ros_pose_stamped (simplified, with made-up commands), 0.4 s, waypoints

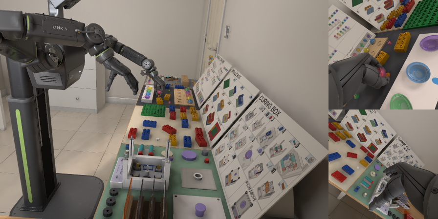R 397 -312 245, 0 0 -100, 100 0 0, 81, tips 13 -10 103, 18 89 104, 3 90 105, -11 90 102, -24 88 86. L 517 383 16, 0 -1 -100, -90 43 -1, 4, tips 13 -28 104, 13 -54 105, 5 -36 57, -8 -34 51, -18 -34 47. Base. Camera 545 -1159 515, 1 93 -36, 100 2 8
right_pose: {position: {x: 0.3970, y: -0.3123, z: 0.2449}, orientation: {x: -0.707, y: -0.707, z: 0.000, w: 0.001}}
right_gripper: {position: 0.0806}
right_thumb: {thumb_x: 0.0125, thumb_y: -0.0104, thumb_z: 0.1033}
right_index: {index_x: 0.0178, index_y: 0.0890, index_z: 0.1043}
right_middle: {middle_x: 0.0033, middle_y: 0.0896, middle_z: 0.1053}
right_ring: {ring_x: -0.0106, ring_y: 0.0899, ring_z: 0.1022}
right_little: {little_x: -0.0237, little_y: 0.0878, little_z: 0.0858}
left_pose: {position: {x: 0.5171, y: 0.3828, z: 0.0164}, orientation: {x: 0.532, y: -0.846, z: 0.004, w: 0.000}}
left_gripper: {position: 0.0045}
left_thumb: {thumb_x: 0.0129, thumb_y: -0.0282, thumb_z: 0.1035}
left_index: {index_x: 0.0129, index_y: -0.0541, index_z: 0.1046}
left_middle: {middle_x: 0.0054, middle_y: -0.0364, middle_z: 0.0572}
left_ring: {ring_x: -0.0080, ring_y: -0.0341, ring_z: 0.0510}
left_little: {little_x: -0.0181, little_y: -0.0338, little_z: 0.0466}
base: {forward: 0.0000, left: 0.0000, turn_left: 0.000}

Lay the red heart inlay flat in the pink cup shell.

right_pose: {position: {x: 0.3969, y: -0.3124, z: 0.2449}, orientation: {x: -0.707, y: -0.707, z: 0.000, w: 0.002}}
left_pose: {position: {x: 0.5125, y: 0.3937, z: 0.0622}, orientation: {x: 0.532, y: -0.846, z: -0.004, w: -0.018}}
left_gripper: {position: 0.0009}
left_thumb: {thumb_x: 0.0130, thumb_y: -0.0302, thumb_z: 0.1030}
left_index: {index_x: 0.0131, index_y: -0.0519, index_z: 0.1041}
left_middle: {middle_x: 0.0054, middle_y: -0.0364, middle_z: 0.0571}
left_ring: {ring_x: -0.0080, ring_y: -0.0341, ring_z: 0.0508}
left_little: {little_x: -0.0177, little_y: -0.0338, little_z: 0.0462}
base: {forward: 0.0000, left: -0.0001, turn_left: 0.000}
